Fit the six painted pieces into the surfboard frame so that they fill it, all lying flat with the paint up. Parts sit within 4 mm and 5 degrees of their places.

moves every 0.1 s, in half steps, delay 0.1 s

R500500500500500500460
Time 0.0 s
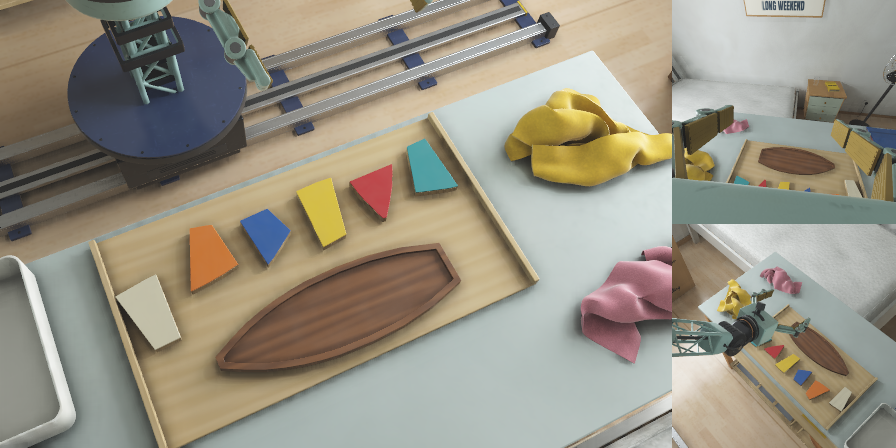C564 R507638368548548427414512451176e423507494

R497506498504504498460
R492516493511510493460
R485532486520518486460
R476546481530526481460
R472558481537536473460
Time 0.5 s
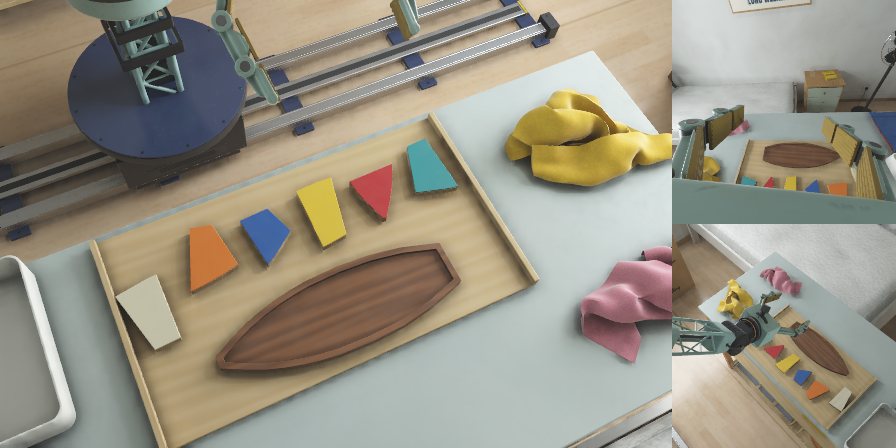C564 R503644365544554428410527465133e425509490

R469564482543542470469
R470570485543546470500
R469570489543548470500
R473570495543550470500
R473570495543550470500
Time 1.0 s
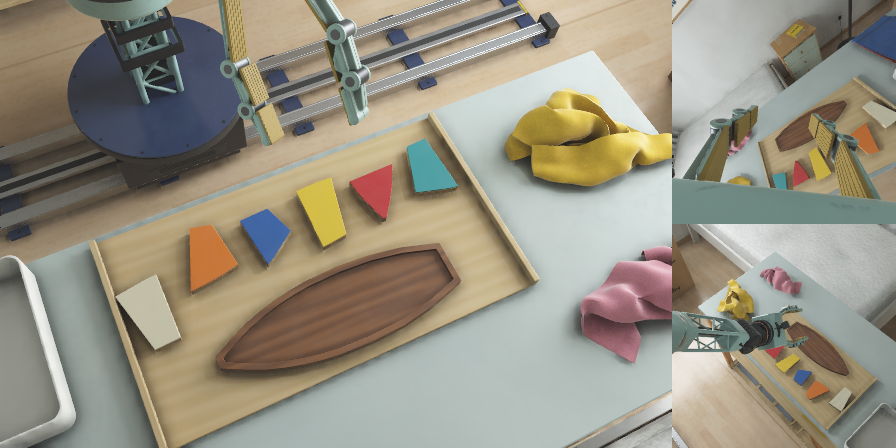C564 R496661362534568436419556516102e427512482

R478568498542550471500
R479568504541550473500
R483564509541550473500
R483562509540552475500
R487560511539552477500
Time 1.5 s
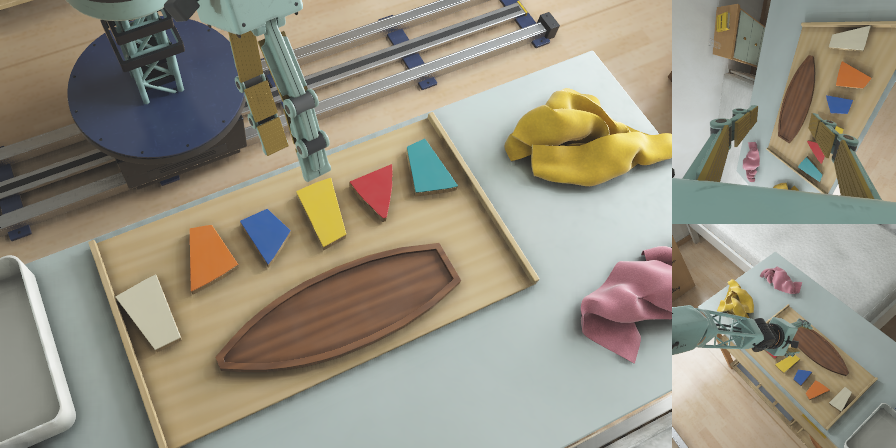C564 R491681363527584452463555575102e431519469

R491560516539552477500
R494558518539554477500
R499556518539554477500
R501552522540554479500
R504550521542556480500
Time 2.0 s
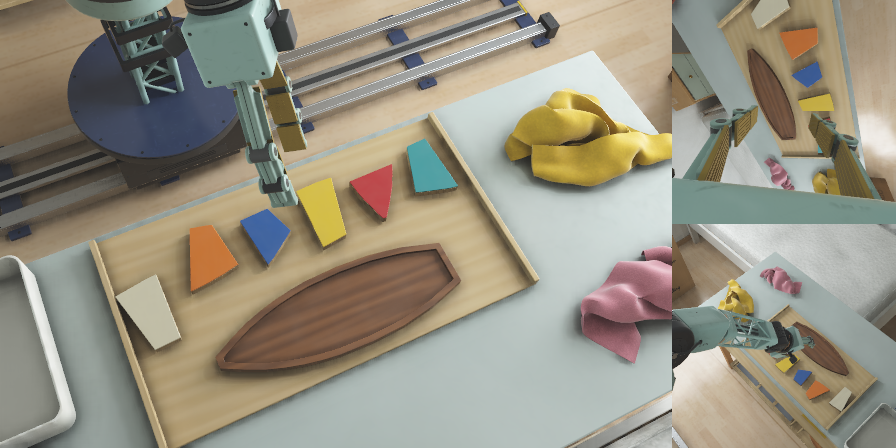C564 R489696367526591469514528595102e433525460

R508548521541556482500
R511546520541554482500
R515542523541554482500
R516538521542556483500
R519536523543556486500
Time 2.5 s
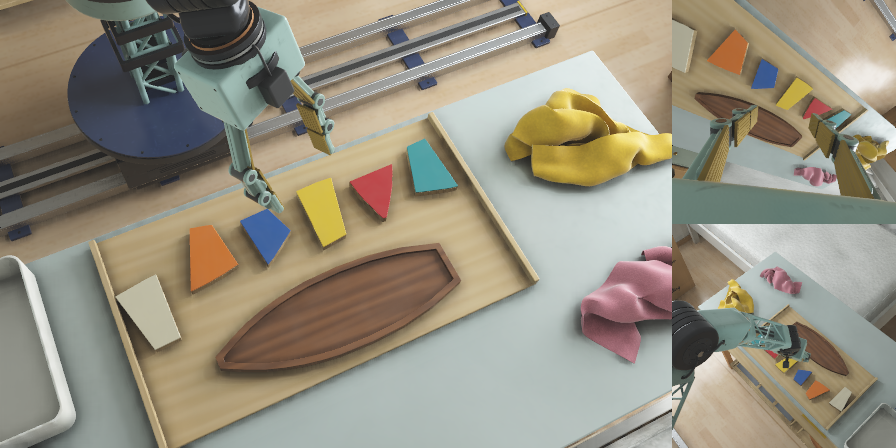C564 R492708373531595490565487575102e436534448

R520534521543554486500
R523532520545554487500
R524530519545554487500
R528526516546554490500
R528524516547552491500
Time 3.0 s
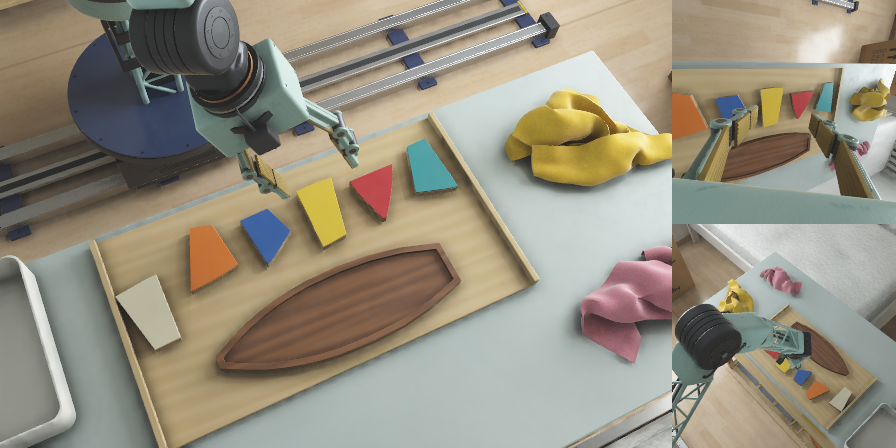C564 R499718380542590511589457512102e437546434

R530522513548552489500
R529518510550552490500
R530514508551550493500
R531514507551550493500
R530514504551548493500
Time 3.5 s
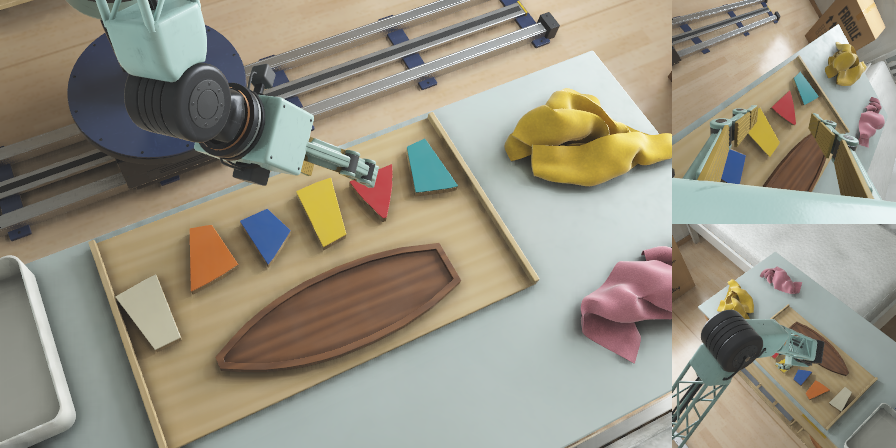C564 R507722382554580526580460454102e437556424

R530510501551544493500
R529508498548540493500
R525508496543536493500
R523508497538528495500
R520510498531522495500
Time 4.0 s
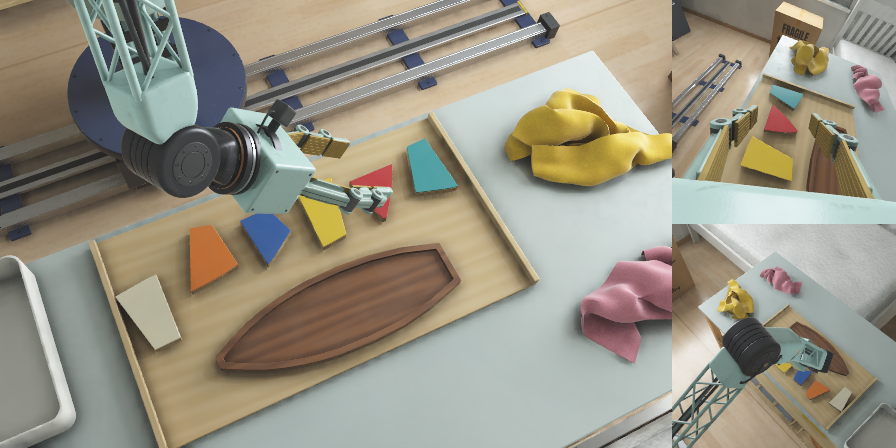C564 R516725382569563535551492414102e436572412

R520512502521516496500
R519516504509510496500
R515514506
R507508504501500498500
hold
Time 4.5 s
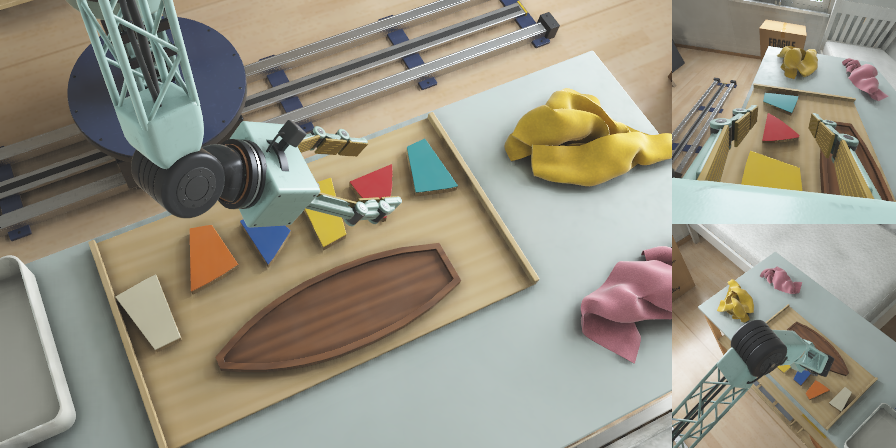C564 R520728383573558535544500410102e438577410

hold
hold
hold
R502508501
R504520500
R507534500
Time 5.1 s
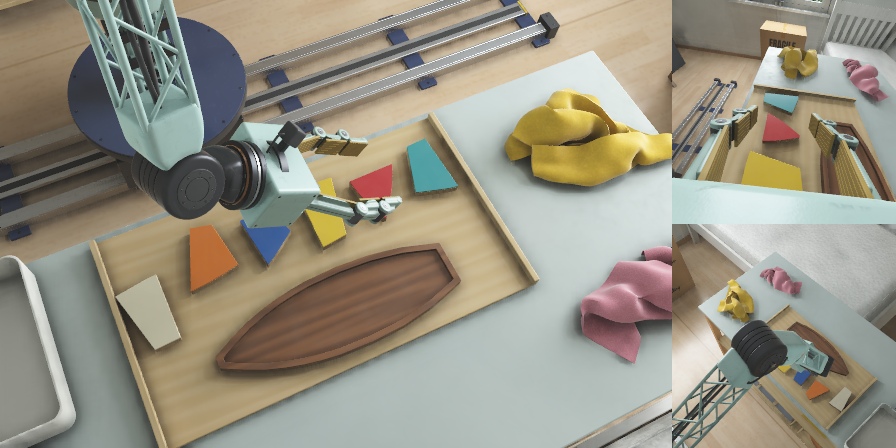C564 R520729383573558536544500410102e438578409

R509542501
R506544501
R504538500
R500528500
R500518500
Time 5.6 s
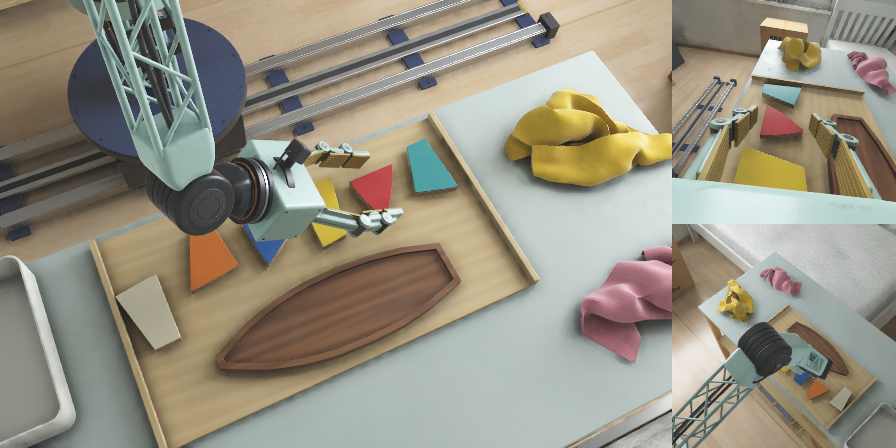C564 R522739383573558536544500410102e441586405

R500510500
hold
R500502500
R500500500499500502471
hold
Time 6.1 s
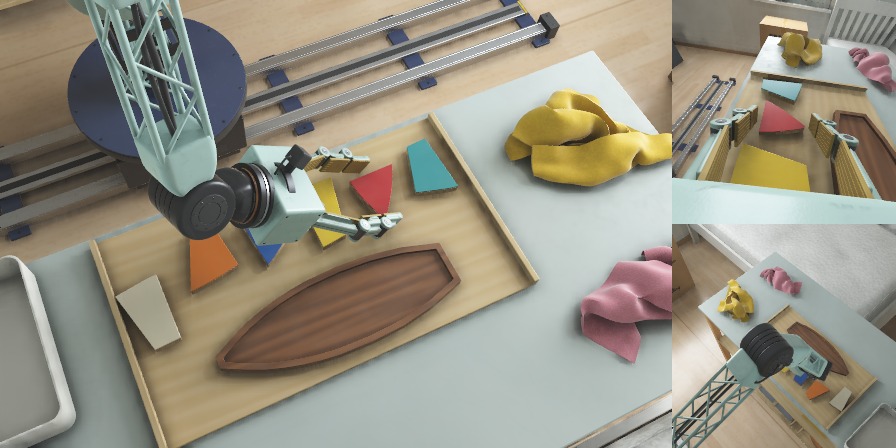C564 R522742383573558536544500410102e441588404

R500500500
hold
hold
hold
hold
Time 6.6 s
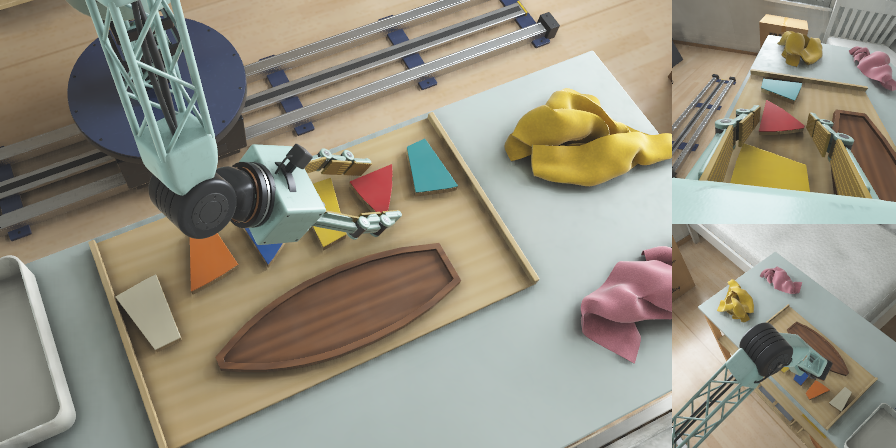C564 R522742383573558536544500410086e441588404

hold
hold
hold
R500486500
R498472496
R488452486500504500500
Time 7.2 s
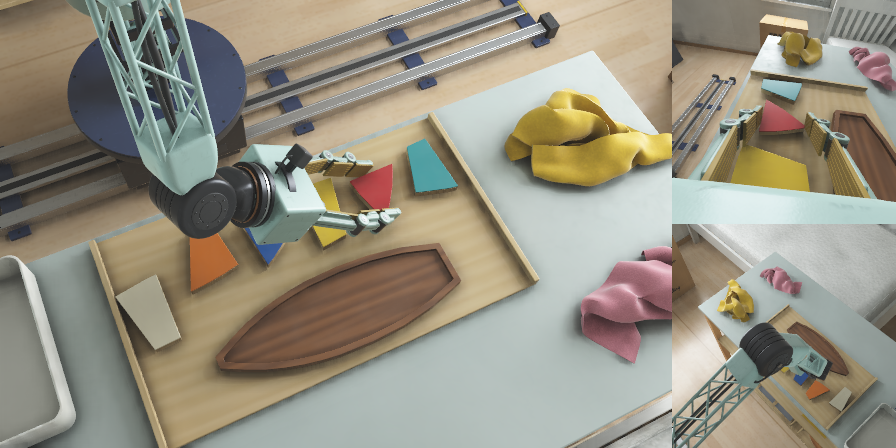C564 R522741383573558536544500410084e441587405

R475444467500512500500
R456458444501530498500
R441480426501548498500
R433494417499560497500
R431498416498564499500
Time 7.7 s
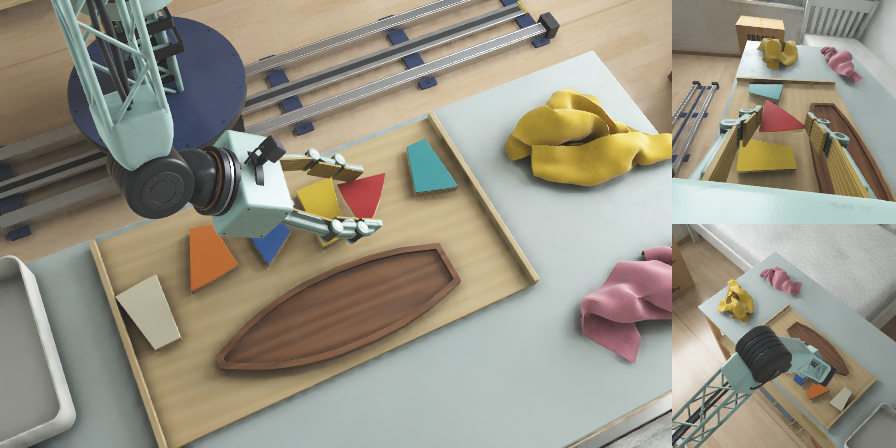C564 R511730369580558515518501402084e427575407

R435502418499564502500
R440502421500562504500
R442500424500560504500
R444502425498560503500
R446502426498558503500
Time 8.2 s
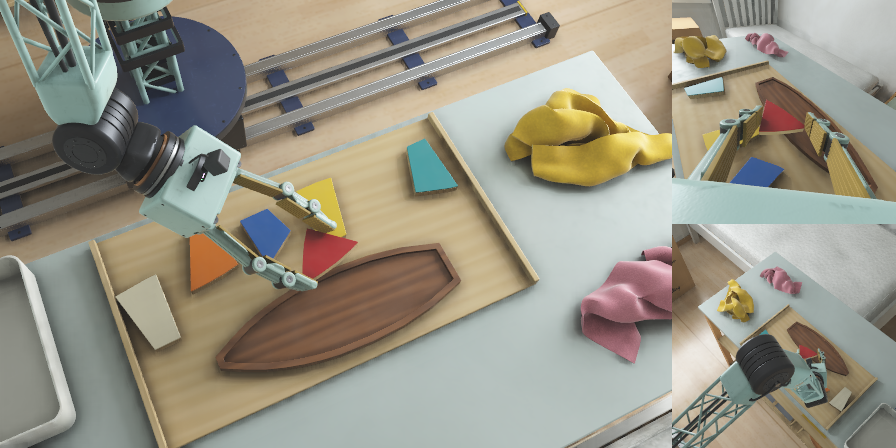C564 R495730349578557474467502406084e421570409

R449500426498558503500
R449500428500556504500
R452504432499550506500
R460512442497540505500
R471520455498526503500
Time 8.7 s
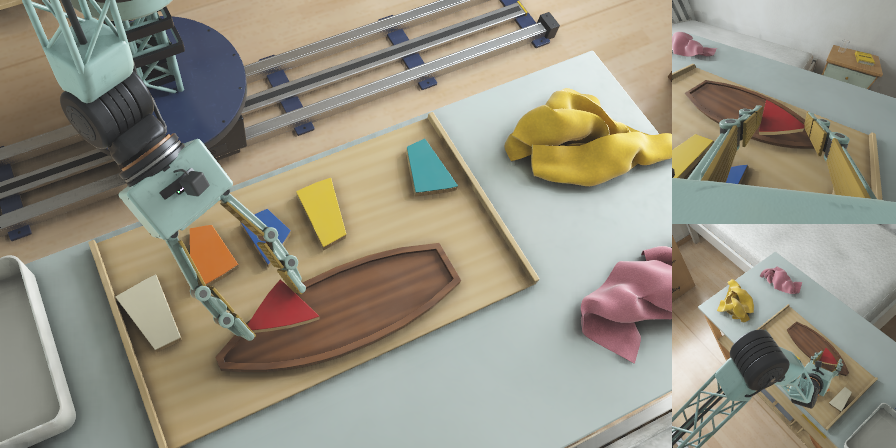C564 R480730328554559440425502434084e426568411

R479528469498514503500
R489528484
R497522494
R499512497
R500504500
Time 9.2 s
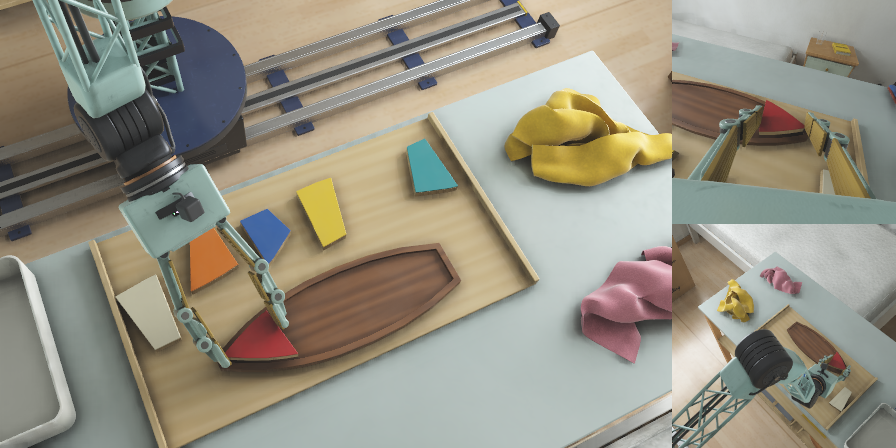C564 R476737322548559435419500441084e427573408

hold
hold
hold
R499502502
R501504503
R499508502498500499500
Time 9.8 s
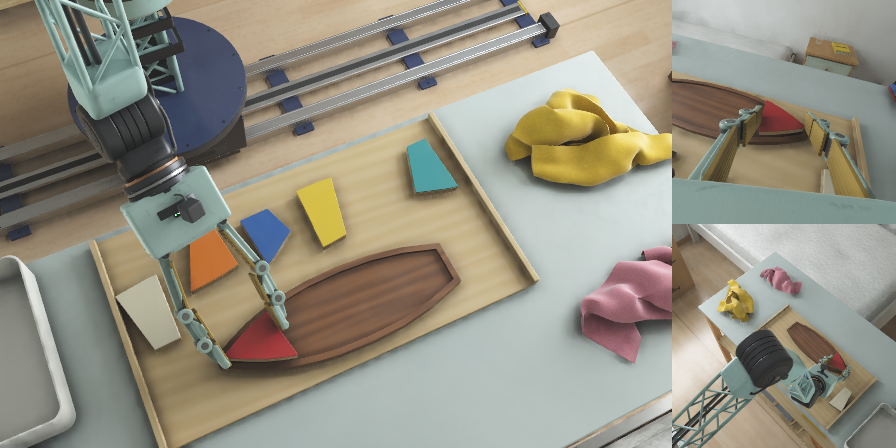C564 R476737323548559435419500441084e427574408

R500510500
R497508498
R497506498
R496504500
hold
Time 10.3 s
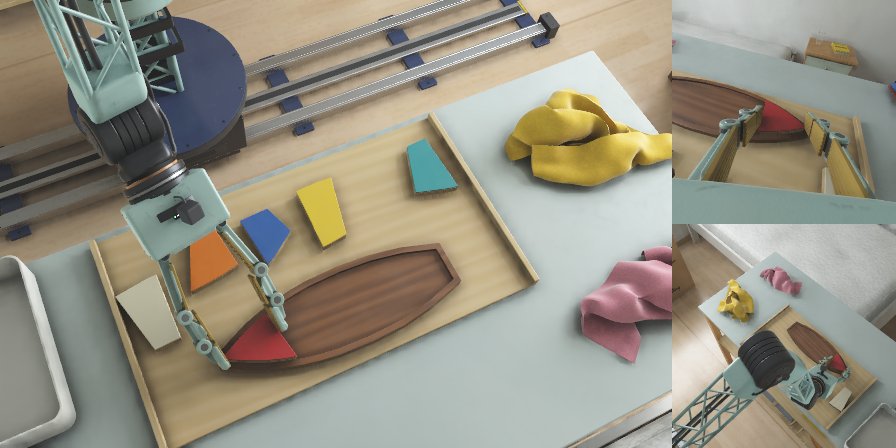C564 R475739322548558434419500441084e427576407

R498502499
hold
hold
hold
hold
R500500500500500500514
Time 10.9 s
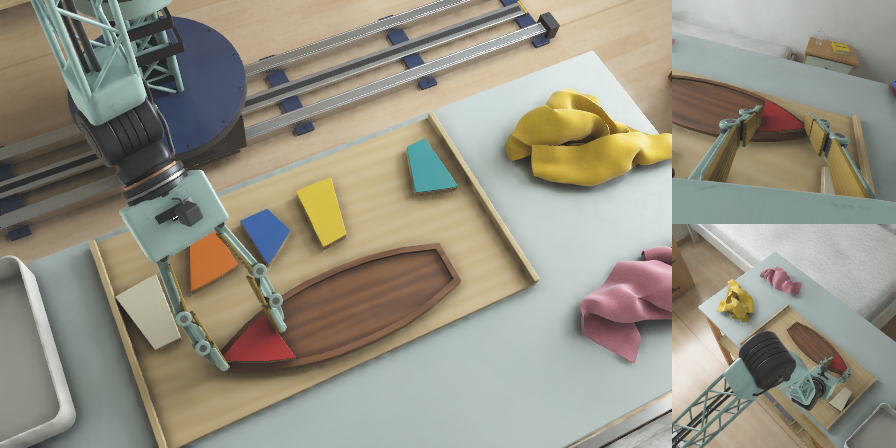C564 R475740322548558434419500441084e427576407

R500500500500500500511
hold
hold
hold
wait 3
R500488500
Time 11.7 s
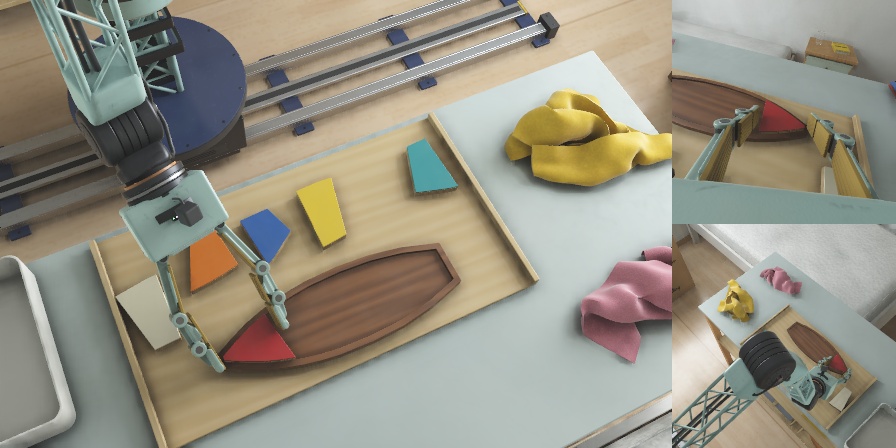C564 R475740322548558434419500441095e427576407

R500474504500500500519
R500460523500490500500
R502454543500478500500
R502466557500466500500
R503486562503454499500
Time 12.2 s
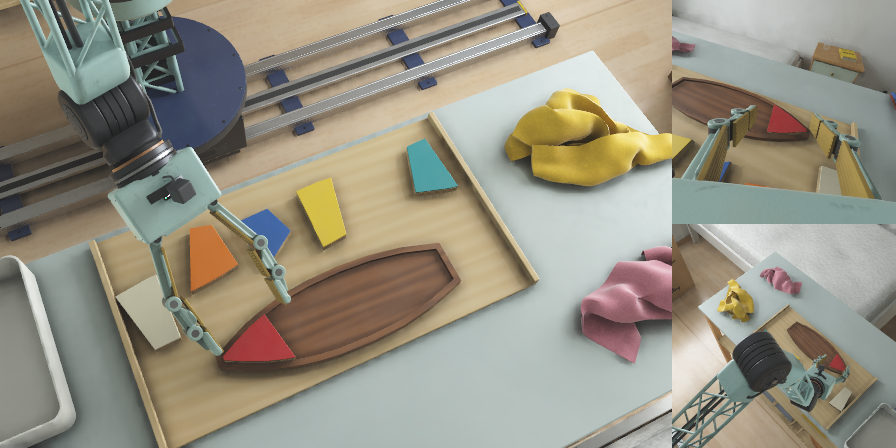C564 R475731329554558439426499433112e423569410

R500498563502448497500
R500500567502446497500
R502500568502444497500
R503502569504442498500
R502502571504442498500
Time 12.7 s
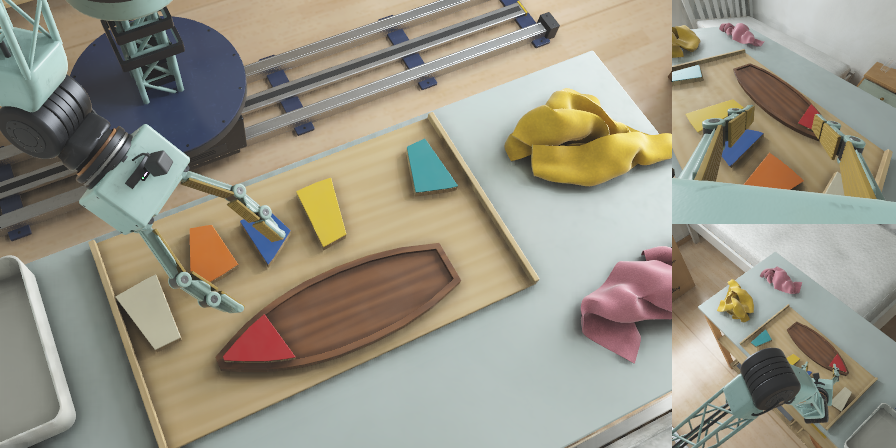C564 R476730349576559473468498405114e407568408

R503504567504446498500
R503508558504452498500
R502518548504464498500
R502528540503474499500
R502530524
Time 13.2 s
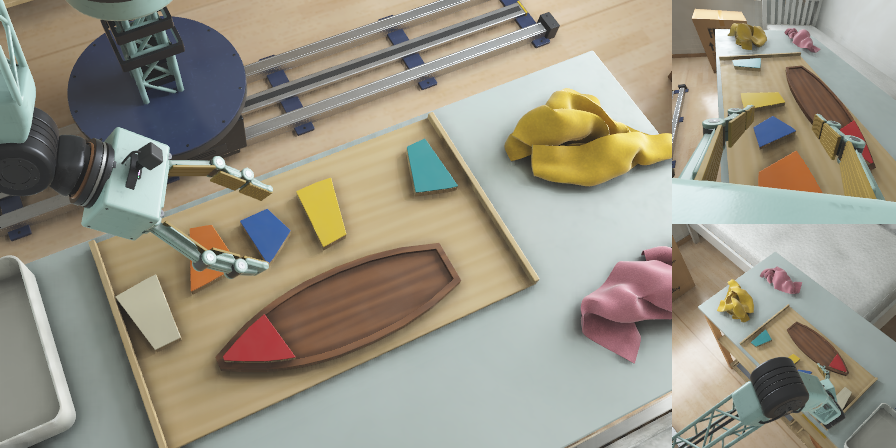C564 R477733363581558501502499400114e404572405

R501524510
R501516503501498498500
hold
hold
hold
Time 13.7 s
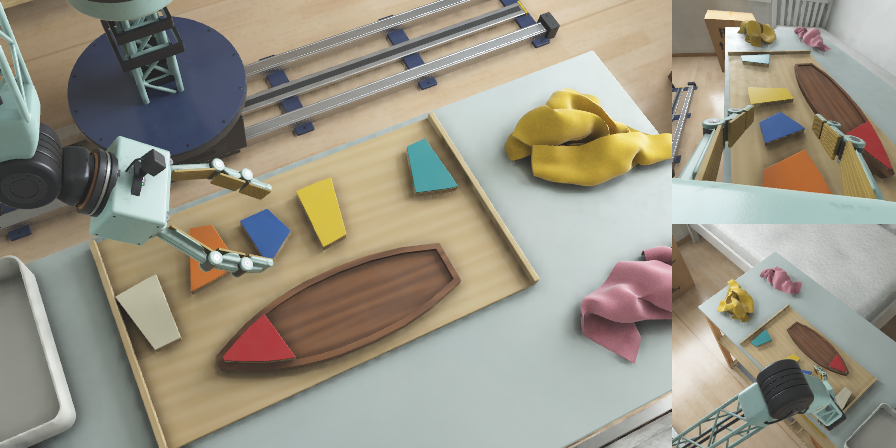C564 R477737365582558505506500400114e404578402

hold
R504508500
R509514501
R509520501
R504520500
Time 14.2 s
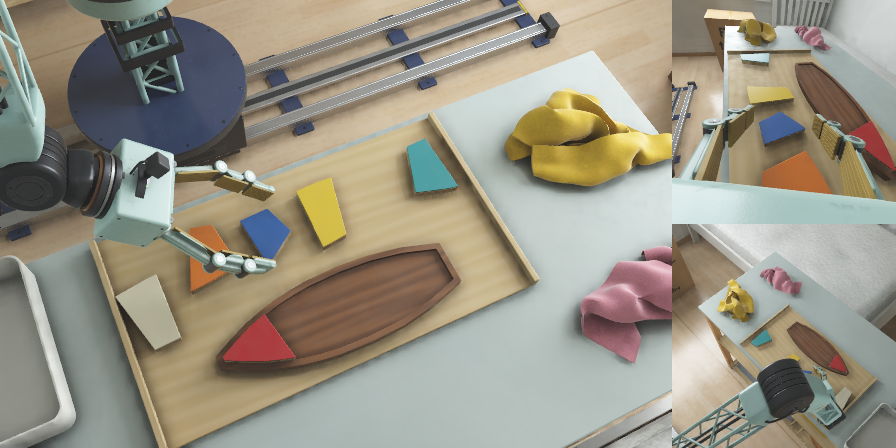C564 R478739365581558505506500400114e405579401

R502518501
R502510501
R500502500
hold
R500500500499500502471
R500500500
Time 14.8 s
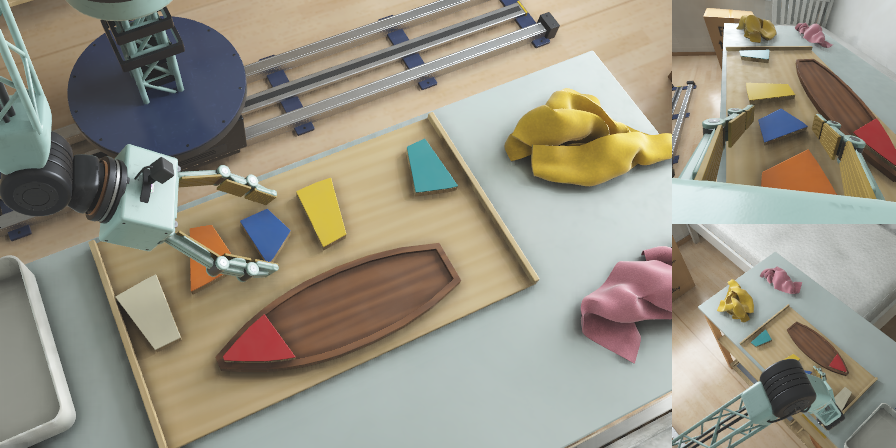C564 R479742365582558505506500400114e406582399

hold
hold
hold
hold
hold
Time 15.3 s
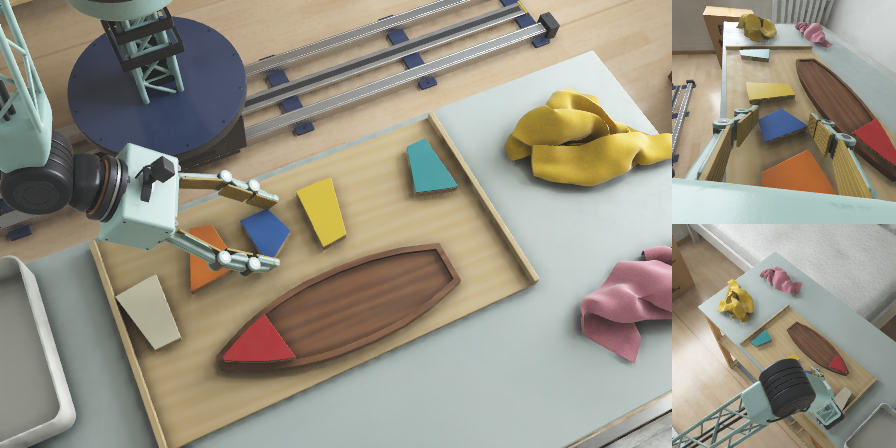C564 R479742365581558505506500400097e406581400

hold
R500486500
R505468499
R525450494502502501500
R550444485502506501500
R583460477500512500500
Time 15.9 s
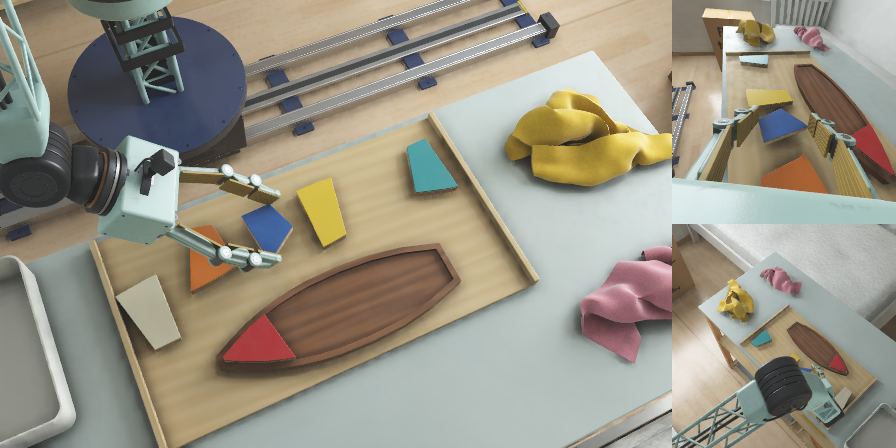C564 R481736364581558504505500400097e407576403

R606482470498520499500
R617498467497524498500
R616498468497524498500
R616500468497524498500
R613502469497524498500
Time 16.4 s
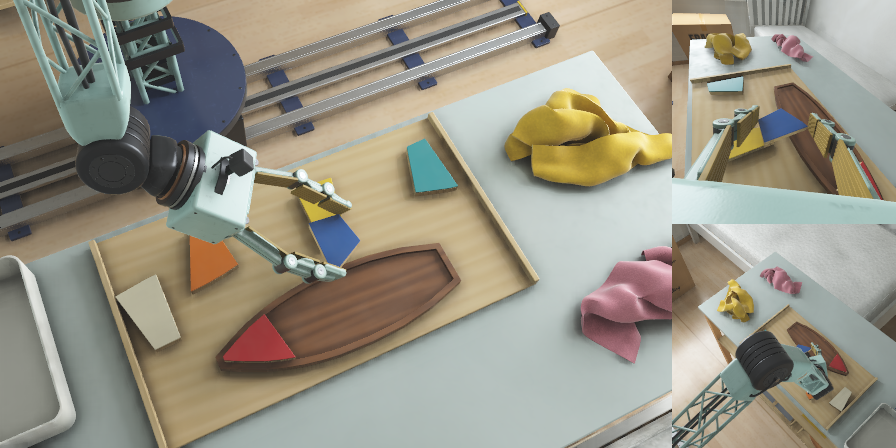C564 R509730356581559492490501401097e428573409

R602502472496524500500
R589506476497520501500
R569514480497514501500
R550526485497508498500
R529530494
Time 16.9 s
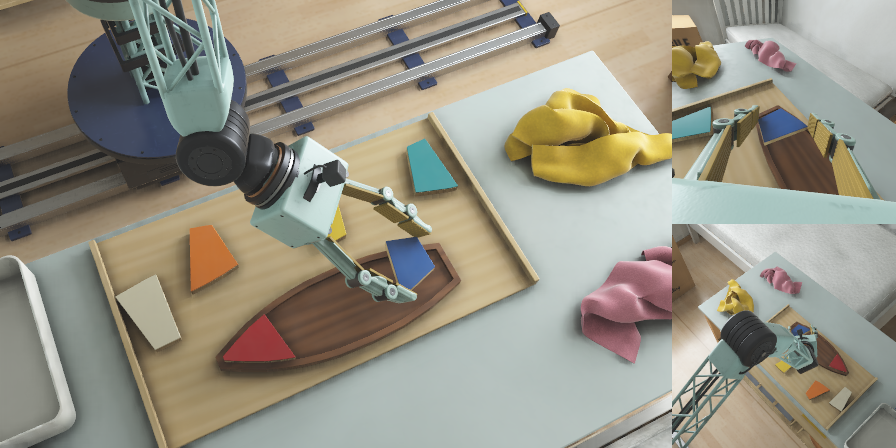C564 R536732349578559479473500404097e450577414

R511528497
R500518500
hold
R500502500
R500500500501500503500
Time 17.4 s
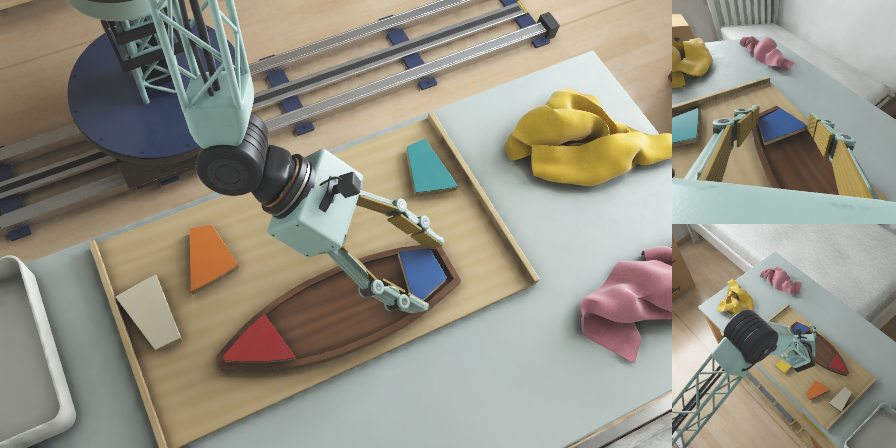C564 R539737348578557477472499404097e451581412

hold
hold
R507502504
R514506508500502500500
R514508508
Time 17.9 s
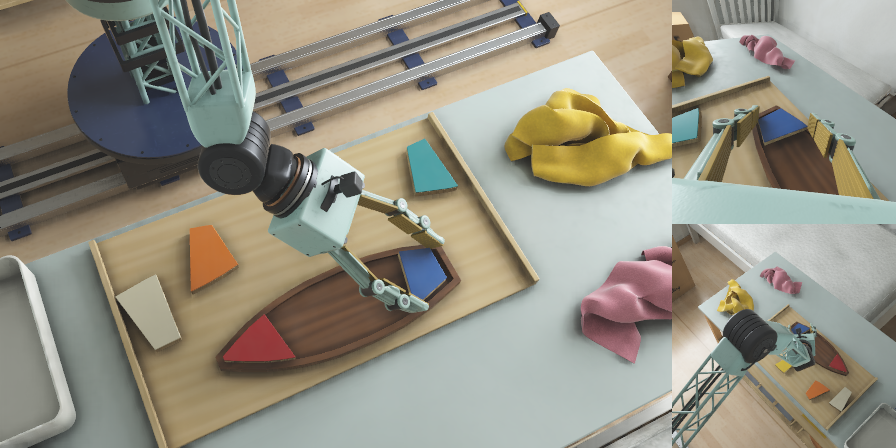C564 R539737348578559477472500404097e452581413

R509510505
R506508501498500499500
R506504501
R503502502
R502502501
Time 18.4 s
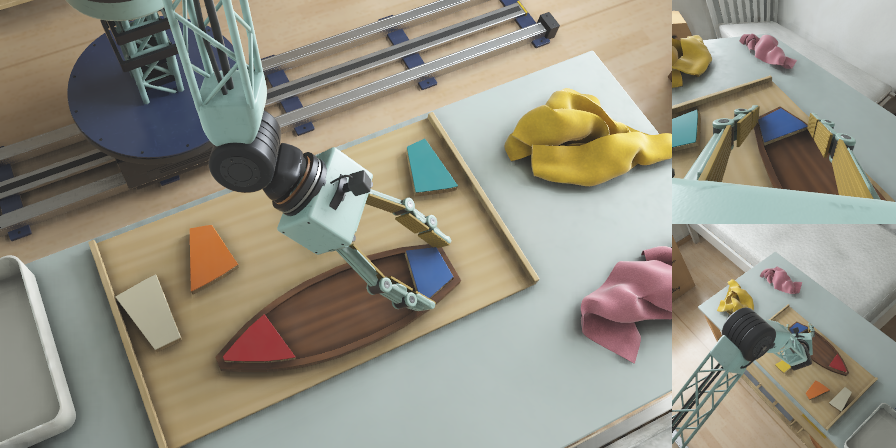C564 R542739349578558476471499404097e455583413

R502502501
R502502501
hold
hold
R500502500500500500514
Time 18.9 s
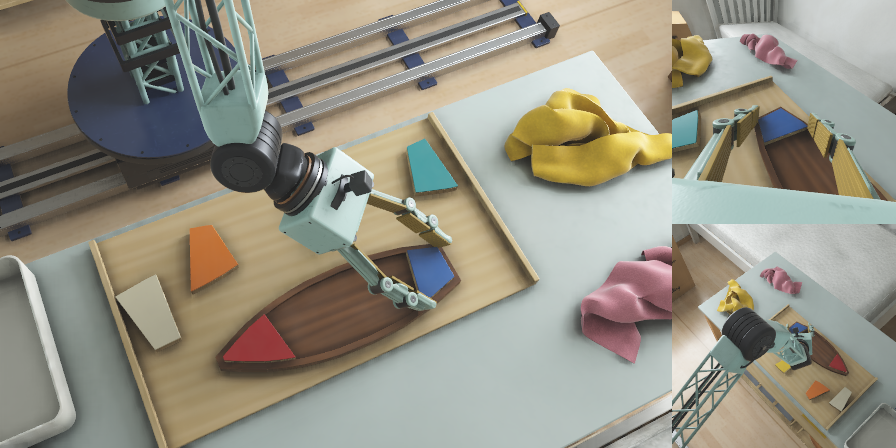C564 R542740350578558476471499404097e455583413

R500502500500500500511
hold
hold
hold
hold
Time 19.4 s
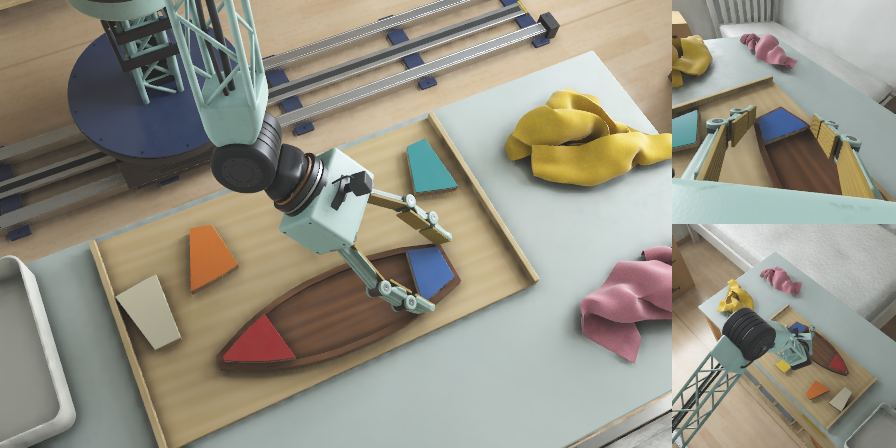C564 R542740350578558476471499404108e455583413

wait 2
R499484502
R500468507500498500511
R501454533500494500500
R503454562500486500500
R504468593500476500500
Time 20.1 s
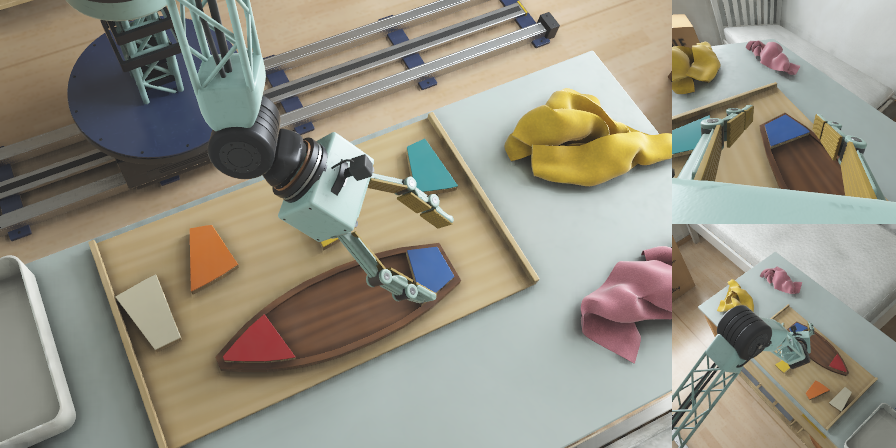C564 R542733355579558478474499403119e454578416

R505490610503466499500
R507502618504462498500
R506502617504462498500
R506502608503464499500
R504508595504468500500
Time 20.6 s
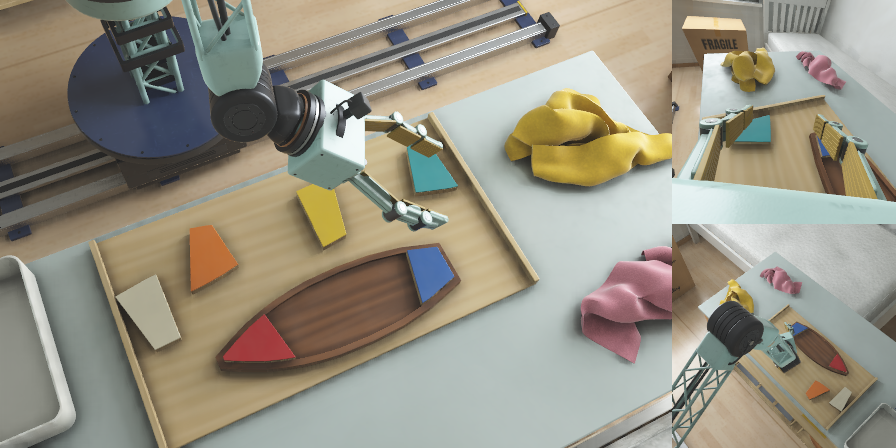C564 R544730384582558501502498400119e455571421

R502518575505474499500
R503528555504482498500
R502532532
R501528514
R501516503
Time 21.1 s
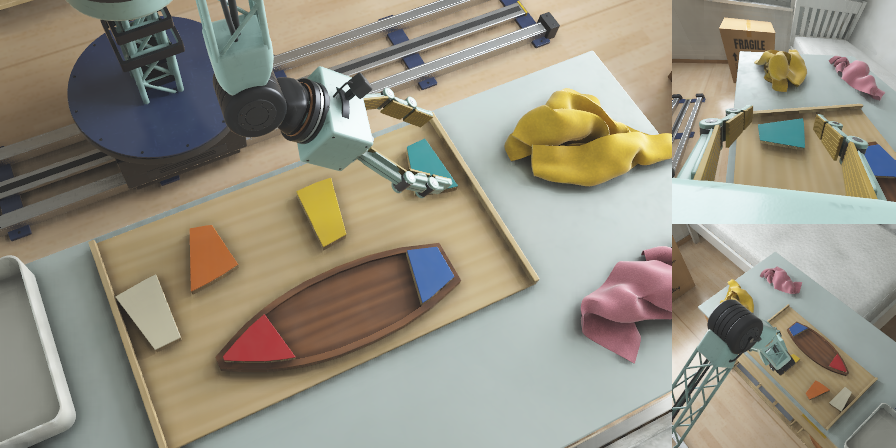C564 R545736400581557514517499401119e459575420

R500506500
R500502500
hold
hold
hold
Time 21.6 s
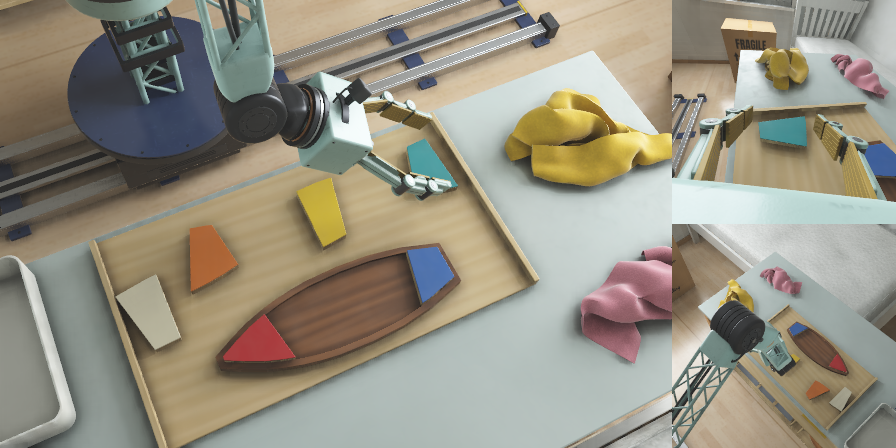C564 R545737400581557514518500402119e459576419

R503506502
R506514501
R506520501
R504520500
R503516502500500500500
R502510501
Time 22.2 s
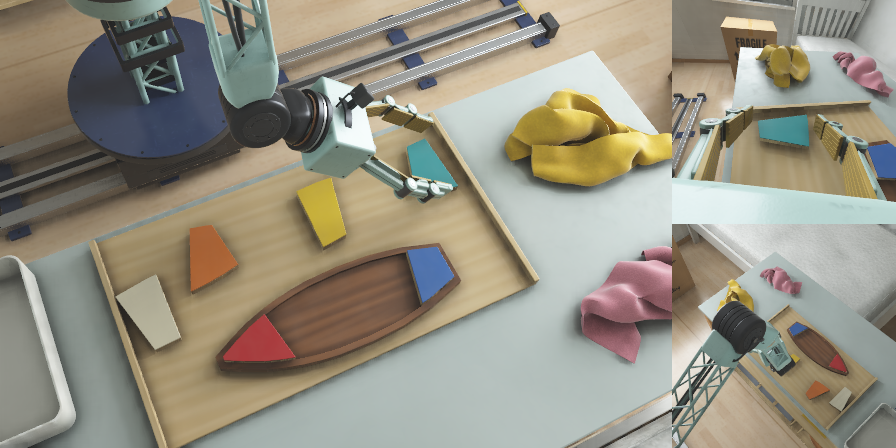C564 R546741400581557515518500402119e461580418

hold
hold
R500500500500500500470
hold
hold
hold
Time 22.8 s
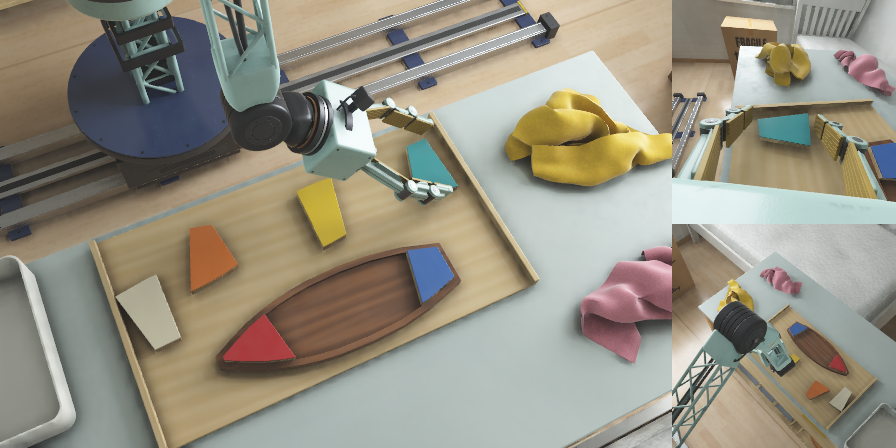C564 R546742401581557515518500402114e461581418

hold
hold
hold
hold
R500486500
R500470500499498502500
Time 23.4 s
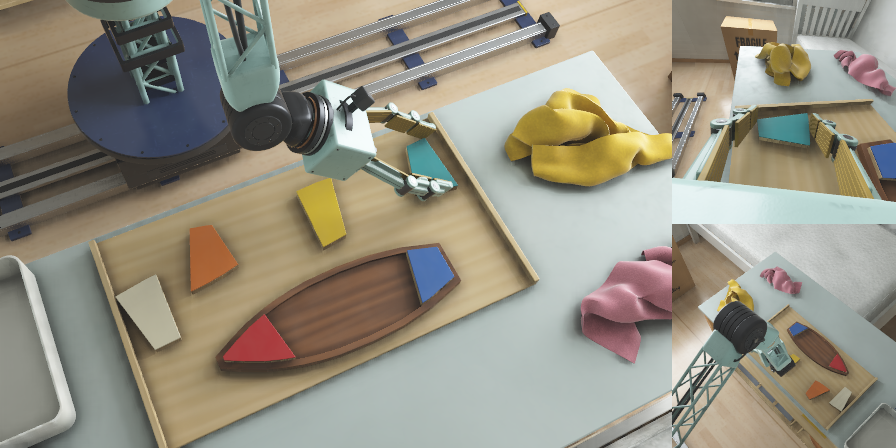C564 R546742400581557515518500402101e461581418

R499446497490492506500
R500430496480484511500
R497430489464470523500
R494444478452458530500
R493462468451452532500
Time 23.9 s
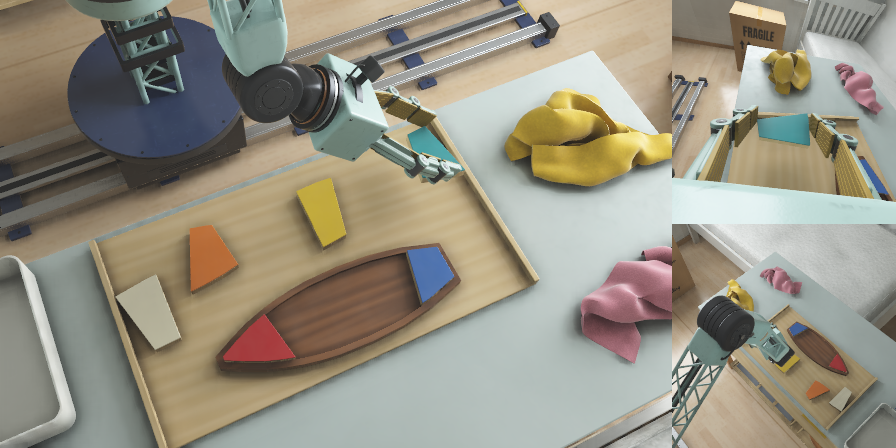C564 R546728399574565514531486406101e459565428

R492476463454452531500
R494486464459456530500
R492492465463458527500
R491496467467458525500
R493500468471456525500
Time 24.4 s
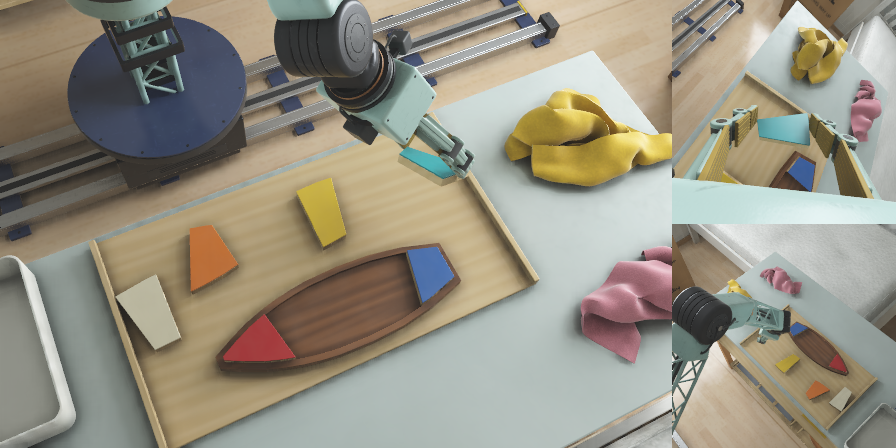C564 R543721389546588511576467444101e463554440

R493498468473456526500
R493500468474454529500
R492500465475450531500
R490500462478444533500
R489500459480438537500
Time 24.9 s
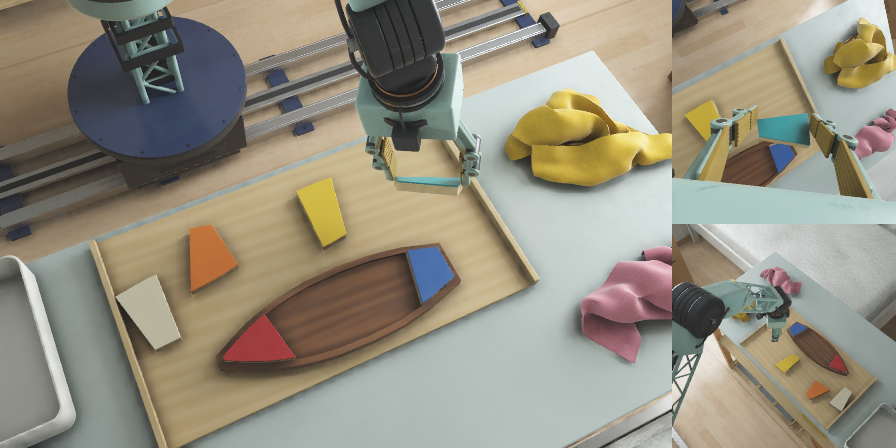C564 R541721381523597506596478485101e469556443

R490502457483434541500
R491504455486432543500
R490504454491432543500
R490504454495432544500
R489504456499434546500
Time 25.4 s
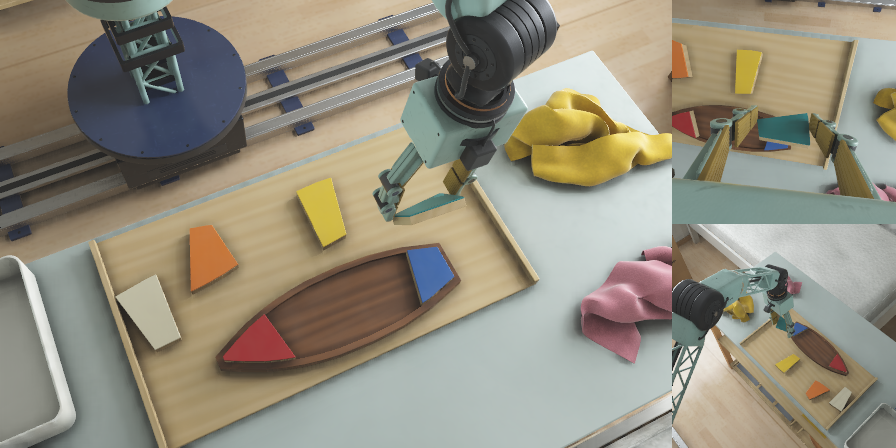C564 R538720369483599498584515553101e486573442

R489506456504434549500
R489506456508434549500
R489508456515438550500
R486506457518440552500
R488512458520442553500
